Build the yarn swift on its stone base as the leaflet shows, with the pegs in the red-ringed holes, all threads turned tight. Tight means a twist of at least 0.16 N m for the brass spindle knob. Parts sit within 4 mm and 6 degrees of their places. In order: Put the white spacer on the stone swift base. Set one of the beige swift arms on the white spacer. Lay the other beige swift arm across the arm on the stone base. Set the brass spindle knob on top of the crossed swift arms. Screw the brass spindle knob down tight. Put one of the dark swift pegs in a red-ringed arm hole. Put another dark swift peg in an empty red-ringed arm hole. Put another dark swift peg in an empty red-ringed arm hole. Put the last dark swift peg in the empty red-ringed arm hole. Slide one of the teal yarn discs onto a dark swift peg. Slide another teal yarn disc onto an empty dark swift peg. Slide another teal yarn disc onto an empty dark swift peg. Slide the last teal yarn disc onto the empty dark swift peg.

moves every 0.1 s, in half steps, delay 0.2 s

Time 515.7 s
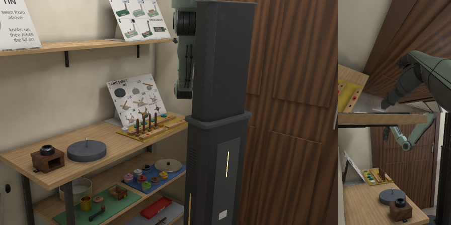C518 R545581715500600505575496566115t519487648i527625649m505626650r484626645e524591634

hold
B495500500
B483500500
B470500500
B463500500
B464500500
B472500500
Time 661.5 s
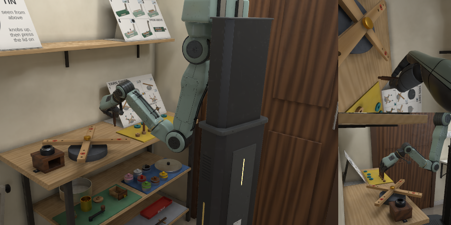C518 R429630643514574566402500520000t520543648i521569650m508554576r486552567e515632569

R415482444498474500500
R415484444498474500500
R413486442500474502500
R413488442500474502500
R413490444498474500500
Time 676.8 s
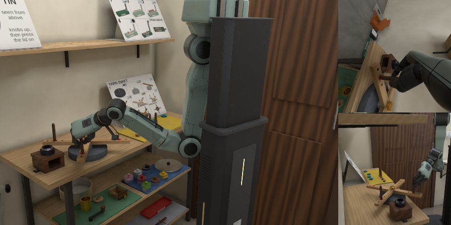C518 R409638568473574562407498463000t520543648i521570650m508553577r486551568e526634559

R500490500
R500488500
R498488500
R496494502
R496502504
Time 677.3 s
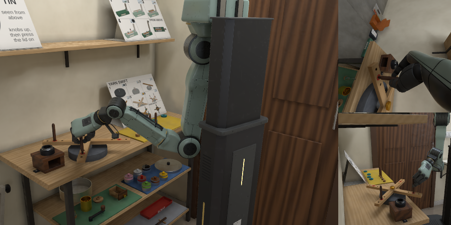C518 R409636568473574562407497462000t520543648i521570650m508553577r486551568e525634559

R498510502
R500514500
R502512500
R500510500
hold
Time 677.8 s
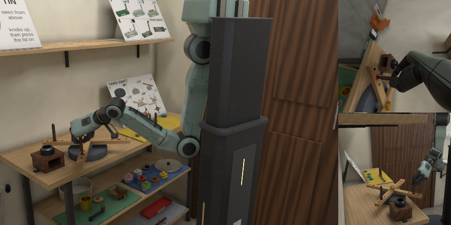C518 R408637568473574562407498463000t520543648i521570650m508553577r486551568e524634559

hold
hold
R500498500
R500490500
R500484500
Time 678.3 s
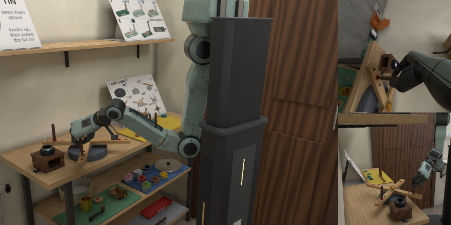C518 R408638568473574562407497463000t519543648i521570650m508553577r486551568e525634559

R502482500
R504488498
R506496496
R506500496
R506502496
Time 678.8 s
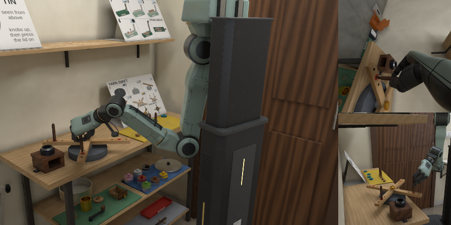C518 R409634568473574562407497462000t519543648i521570650m508553577r486551568e524634559

R504506498
R502512500
R500514500
R500512500
R500508500
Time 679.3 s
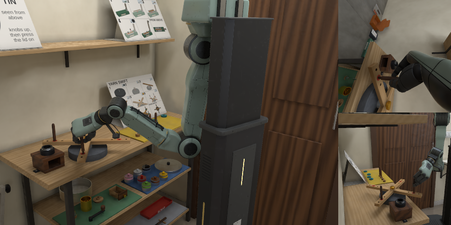C518 R410636567473574562407497463000t519543648i521570650m508553577r486551568e525634559

hold
hold
R500496500
R500490500
R500486500
R500486500
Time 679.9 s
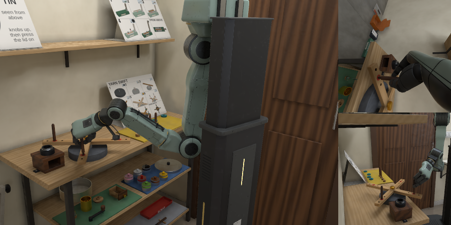C518 R410637567473574562407498463000t519543648i521570650m508553577r486551568e526634559

R498492500
R496500500
R498508502
R500512502
R500512500
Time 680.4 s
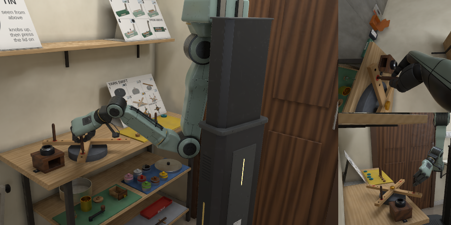C518 R409635567473574562407498462000t519543648i521570650m508553577r486551568e524634559

R500510500
hold
hold
hold
R500504500
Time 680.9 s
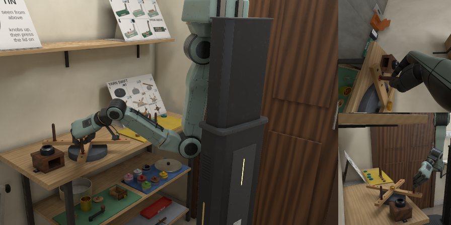C518 R409637567473574562407498463000t519543648i521570650m508553577r486551568e526634559

R500508500
R500508500
R502506500t502513496i502485495m500501499r500501500
Rt501505499i501495499m500500499r500501500
Rt500499500i500501500m500499500r500499500
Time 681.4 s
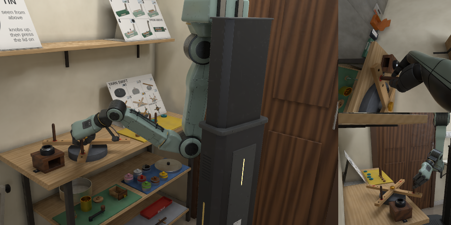C518 R409639567473574562407498463000t519543648i521570650m508553577r486551568e526634559

Rm500499501r500499500
Rt500499500
Ri500500499
Rt500497500i499503500
Rt500493500i499507500m500500502r500499503
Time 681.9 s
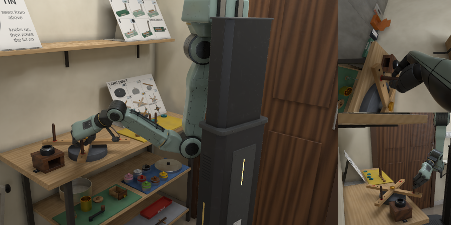C518 R410639567473574562407497463002t519541649i521572651m509553577r486551568e527634559

Ri499507500m500497505r500499506
Ri500504500m500499508r500499506
Rt501499500i500501500m500500505r500499507
Rm500500503r500499506
Rm499500503
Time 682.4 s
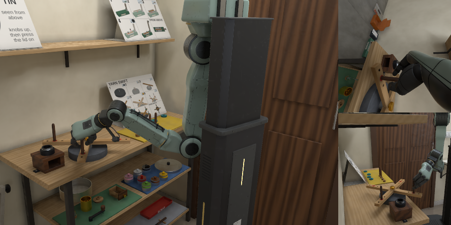C518 R410639567473574562407497463012t519534649i521579650m509551583r486549574e527634559

Rr500500502
R500496498m500500503
R502486492m500501502
R505476486m500501502
R511466473m500501502
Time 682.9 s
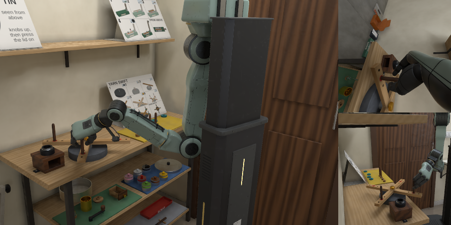C518 R410638567473574562407497462012t520534649i521579650m508551587r486549579e527634559

R514458465t500499500
R511444473500504500500
R505436488500510498500
R504442510500516498500
R510456536500518498500i500501500
